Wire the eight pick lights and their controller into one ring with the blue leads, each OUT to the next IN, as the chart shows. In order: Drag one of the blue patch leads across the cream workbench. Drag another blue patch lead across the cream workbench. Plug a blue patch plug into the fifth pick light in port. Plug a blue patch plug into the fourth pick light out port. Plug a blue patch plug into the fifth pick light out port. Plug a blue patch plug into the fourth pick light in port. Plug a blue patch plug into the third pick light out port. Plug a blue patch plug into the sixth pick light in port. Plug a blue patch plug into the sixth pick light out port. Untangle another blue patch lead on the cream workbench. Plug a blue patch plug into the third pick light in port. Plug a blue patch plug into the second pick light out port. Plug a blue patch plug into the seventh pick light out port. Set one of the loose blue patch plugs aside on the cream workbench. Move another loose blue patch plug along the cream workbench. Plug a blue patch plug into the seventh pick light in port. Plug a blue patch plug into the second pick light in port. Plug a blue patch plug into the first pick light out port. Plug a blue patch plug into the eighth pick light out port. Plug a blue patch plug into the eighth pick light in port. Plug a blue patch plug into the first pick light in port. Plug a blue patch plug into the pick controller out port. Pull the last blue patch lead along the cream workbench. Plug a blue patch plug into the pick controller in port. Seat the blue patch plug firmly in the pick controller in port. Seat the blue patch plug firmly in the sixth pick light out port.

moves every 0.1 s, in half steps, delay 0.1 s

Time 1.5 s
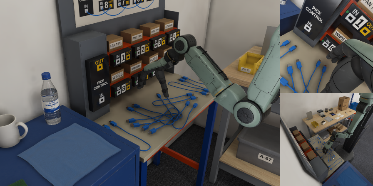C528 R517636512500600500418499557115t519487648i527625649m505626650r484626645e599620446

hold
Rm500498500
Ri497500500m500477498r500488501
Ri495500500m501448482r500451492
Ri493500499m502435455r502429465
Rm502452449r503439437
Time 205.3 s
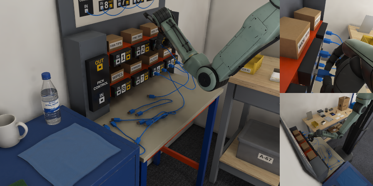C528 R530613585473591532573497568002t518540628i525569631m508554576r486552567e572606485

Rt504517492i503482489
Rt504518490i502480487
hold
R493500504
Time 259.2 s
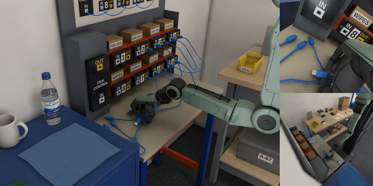C528 R504673505482598504432485571013t522533629i524579630m508552590r487548580e611621440

R497514497
hold
hold
hold
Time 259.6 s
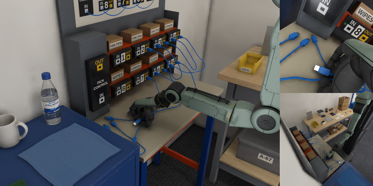C528 R503675504482598504432485571013t522533629i524579630m508552590r487548580e611621440

hold
R500498500t500504500i500497501
R500496500t500505500i500496501
Ri500495500
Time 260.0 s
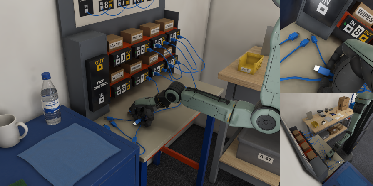C528 R503675504482598504432485571011t522535629i524578631m508552590r487548580e611621440

Ri501494500
Ri501494500
Rt500499500i500499500
Rt500505497i501493496m500500498r500500499
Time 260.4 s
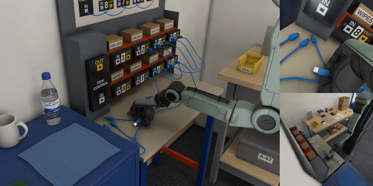C528 R503675504482598504432485571005t522538629i524572632m508552590r487548580e611621440

R500498500t501514493i502486492m500499496r500500496
R504486499496498499500t502519490i504481489
R509474496493494496500m500500496r500500496
R512476493487492494500t502513495i503485492m500500496r500500497
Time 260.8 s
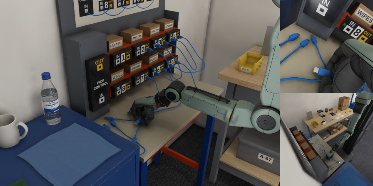C528 R504673504482598502431486571001t522541626i524570630m508551586r487548576e611621440

R515486490481490493500t501508498i502489495m500500496r500500497
R519492491479488492500t501510497i502487493m500500496r500501497
R519492491479488492500t502512495i503485491m500500496r500501497
R517492490479488492500t502514494i504483490m500500496r500501497
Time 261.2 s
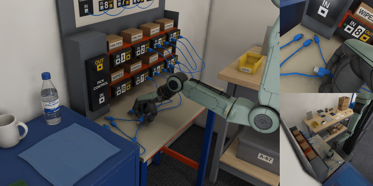C528 R508670501488598487425499566001t522541627i524571631m508552581r487549572e609621441

R519492491479486492500t502516493i504481489m500500497r500501497
R519492491481486493500m500501497r500501497
R517492490482488491500t502517493i504480488r500501498
R517494492482490491500m500502499r500502498
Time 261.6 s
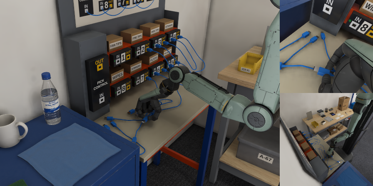C528 R512668498495596472419512557001t523542626i524571631m508552577r486550569e605621444

R514496493485492494500
R507498496491496496500t502515493i503481488m500501499
Rt501511496i502485491r500501499
Rt501507498i501489494m500501498
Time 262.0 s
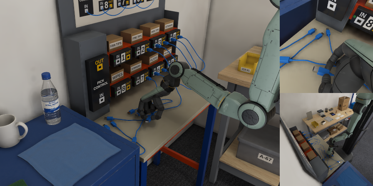C528 R515667496500593463417521552001t523542627i525571632m508554576r486552567e603621446

Rm500500499
R502502501499500502500
R513512491500500506500m500500501r500499501
R524524481499500510500
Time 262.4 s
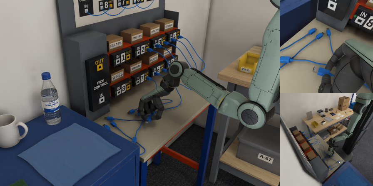C528 R515668496499593463417520552002t523541627i524571632m508554575r486553566e605621445

R526532480499500510500t501509497i503488494m500500501
R521534485499498510500
R513530491t501510496i502486492
R505524497t501512495i501484491
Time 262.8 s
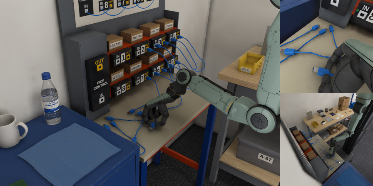C528 R520675492493593463415514551002t523541627i526571632m508554576r486552567e610621439

R500514500i502485491
Rt501507498i502489494m500500499r500501499
Rt501509497i503488493
Rt501511496i503486492
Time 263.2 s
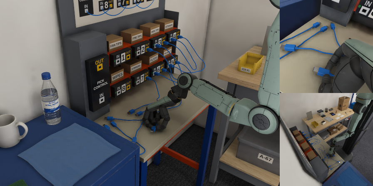C528 R520677492493593463415514551002t522541627i524571632m508554575r486552567e610621439

Rt501513495i503485491m500500501r500500501
Ri503484491r500499501
Rt501509497i502489493m500499504r500498503
Rt501500500i500499497m500498509r500498506
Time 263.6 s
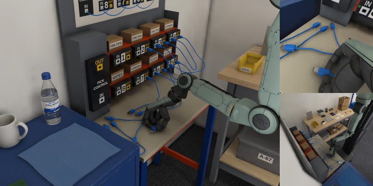C528 R520677492493593463415514551002t522541627i528571632m508554576r486552567e610621439

Rt501494501i495506498m500499508r500496509
Rt501493501i498508499m500499509r500497509
Rt500493502i498508500m500500507r500499509
Rt500497501i498506501r500501508
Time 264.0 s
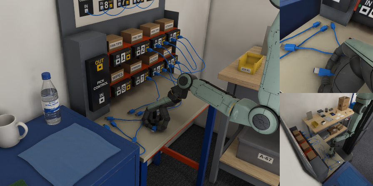C528 R520677492493593463415514551009t522536628i524576630m508552586r486547577e610621439

hold
Rt500501500i498503501
hold
R500500500t500502499i499500500m500500499r500500497
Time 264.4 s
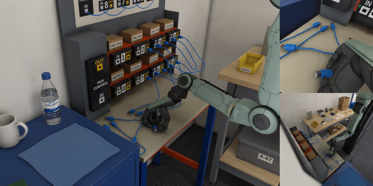C528 R520677492493593463415514551012t522534629i523579630m508552590r486549584e610621439

R502482499t500504498i500497499m500500497
R502458494t501507497i501494498m500499496r500500496
R493438486499496504500i501493498m500500496r500500496
R483426477498490506500t500497501i500501501m500500502r500500499
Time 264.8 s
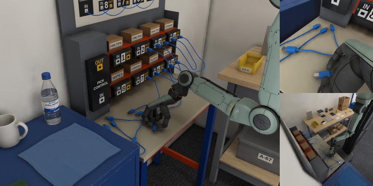C528 R520670491492593463415514551005t523539627i524576629m508552587r486549580e611621438

R473422470500486506500
R466428466500484508500m500500503
R455458457499478512500m500500502
R449492449498476514500
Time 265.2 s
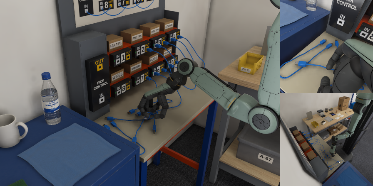C528 R514655484491592463409508541010t522535628i524578630m508552589r486549579e609621441

R455532453499478512500
R466560464499482510500
R480562480
R494548492499498504500
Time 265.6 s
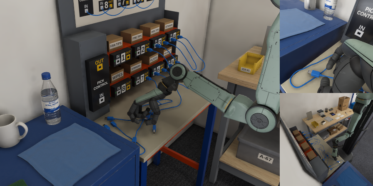C528 R505663475490592461404501526011t522535628i524578630m508552590r486549579e608621442

R499526498
R500510500
hold
hold
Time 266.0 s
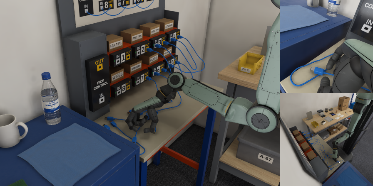C528 R504668474489591461403500526011t522535628i524578630m508552590r486549579e609621441

R491506496498494499500
R482514491498486501500
R476518490498482501500
R474520487496482501500
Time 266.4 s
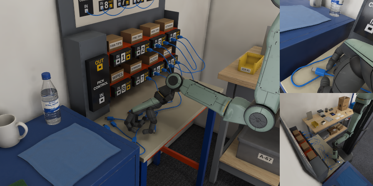C528 R502670473492591459402500519011t522535628i524578630m508552590r486549579e605621444

R478526488496484501500
R486530492498488499500
R492528498
R498522499
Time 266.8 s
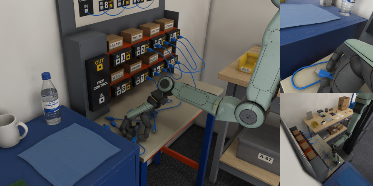C528 R498676471497590456400501509011t522535628i524578630m508552590r486549579e600621448

R500512500
hold
hold
Rt499503501i500497501
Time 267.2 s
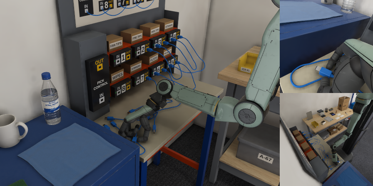C528 R498678471496590456400500509010t523535628i524578630m508552590r486549579e599621448

R499504502t499504501i500496501
Ri500496501
Rt499503500i500495500
R502504501i500495500
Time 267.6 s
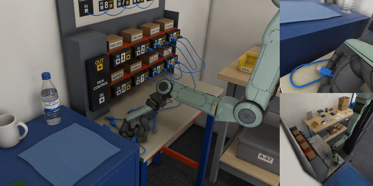C528 R497677471496590456400500509005t523538629i524573631m508552590r486549579e599621448

Ri500495500
Rt500501499i501496498m500500499
Rt500510495i502489494m500500497r500500497
Rt502517492i504483490m500499496
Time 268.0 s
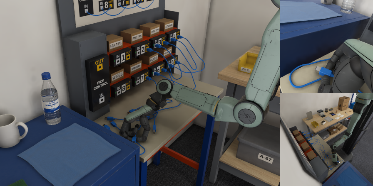C528 R497678471496590456400500509002t523539628i524570630m508552589r486549579e599621448

R502498501t502519491i504482490m500500496r500500496
R504476501m500500496r500500497
R507450504t502516493i503484492m500500496r500500497
R518432509498502501500t502512495i503487494m500500496r500500497
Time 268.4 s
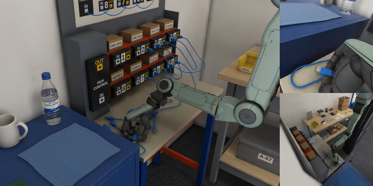C528 R498672472496590457400500509001t522541627i525569630m508552584r487549574e600621447

R529424514i502488494m500500496r500501497
R533426517496500499500t502514494i500486492m500500496r500501497
R532430521496500499500t503516493i501485491m500500496r500501497
R531434523496500499500t503518492i503483490r500501497
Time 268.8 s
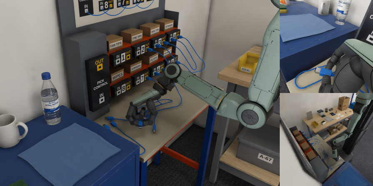C528 R505656475494589455401499511001t521540628i524569630m508552579r486550571e602621446

R531438525496500499500t503518491i504482489m500501498r500501497
R529442524496500499500r500501498
R529444522496498499500m500502499r500501499
R529444522496498499500
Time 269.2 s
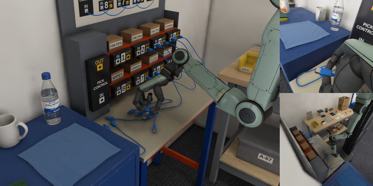C528 R512642480494588453401499511001t521541628i524569630m508553577r486551568e601621448

R527446524496500499500
R525450521496500499500
R522458518496498499500
R513476512
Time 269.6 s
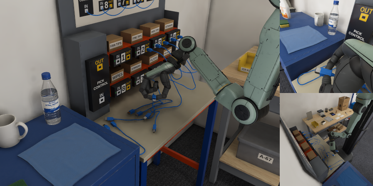C528 R518632484494587451401499511001t521541628i524569630m508554576r486551568e599621452

hold
Rt503516492i504484490m500500499
R501500498t502512494i502487493r500501499
Rt502508497i502491496m500501498r500501498
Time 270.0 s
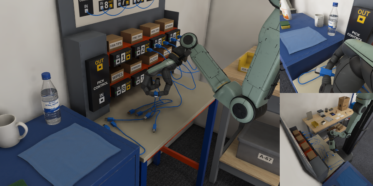C528 R518631485494587450401500511002t521541628i524569630m508554575r486552568e599621453

Rm500500499r500501499
hold
Rt501508497m500500501r500500501
hold
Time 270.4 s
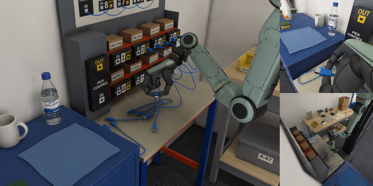C528 R518631485494587450401500511002t521540628i525569631m508554575r486553567e599621453

hold
hold
hold
hold
R524506512500506500500
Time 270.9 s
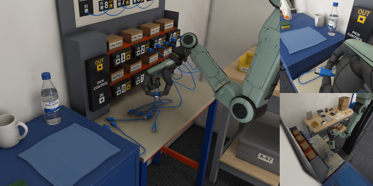C528 R518631485494587450401500511002t520540628i525569631m508555575r486552567e599621453

R551514526502512499500
R569520535502516499500
R577528537504516499500t502510496i502489494r500499500
R571546529504512499500t502512495i502488493
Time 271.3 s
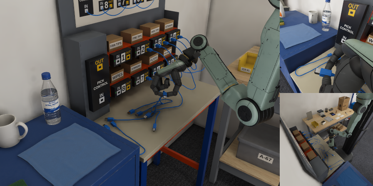C528 R532635492489587453402500522002t520540628i525569631m508555575r486552567e604621447

R554566516t502514493i502486491
R525578498502498499500t503516492i502485490
R500582485502492499500t503518491i503483489
R482578475502490499500i504482489
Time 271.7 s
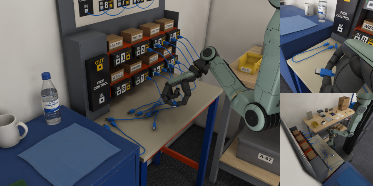C528 R538651492489588454402499521002t520540628i525568630m508555575r486552567e608621440

R471568468502492499500t505519491
R464558466502496499500
R456550464502498501500
R452546461502498501500
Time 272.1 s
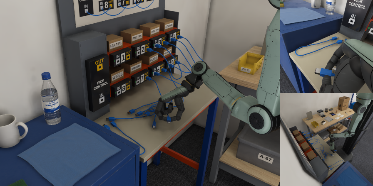C528 R531665485493588454401500516002t520540628i524568630m508555575r486552567e609621437

R454544463
R464540472
R476536481
R487530488
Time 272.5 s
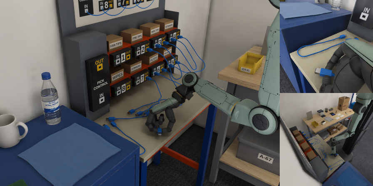C528 R523674479494589455401501516002t520540628i524568630m508555575r486552567e611621438

R494524492
R499514498t504518492i503483491
R501510498500500500500t504515494i503486493
R501508498t504517492i503484491
